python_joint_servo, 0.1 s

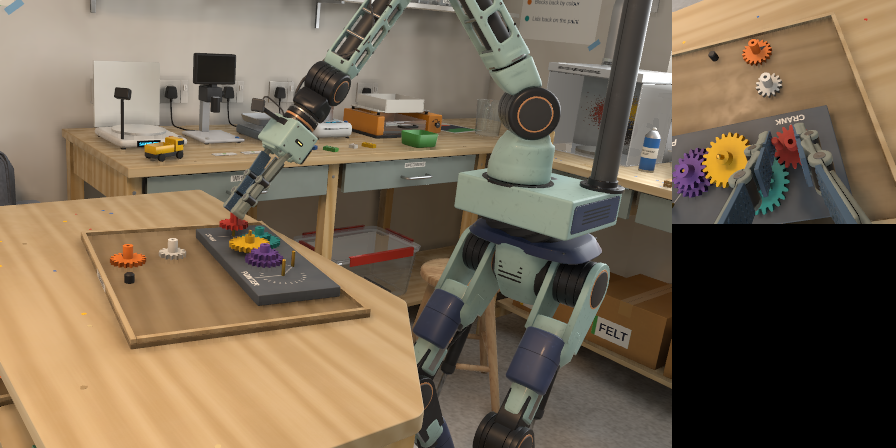R joints 44 30 19 116 -51 -1 -146, 577 -245 92, 59 -14 -80, -24 -97 0, 25. Torso joints 327. Camera 1342 765 441, -68 -67 -28, -72 69 8
arm.servo_j([0.767, 0.525, 0.329, 2.023, -0.883, -0.019, -2.544])
arm.gripper.move(0.025)
torso.move(0.327)

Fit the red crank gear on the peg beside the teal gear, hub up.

arm.servo_j([0.697, 0.541, 0.245, 2.025, -0.869, -0.063, -2.540])
arm.gripper.move(0.000)
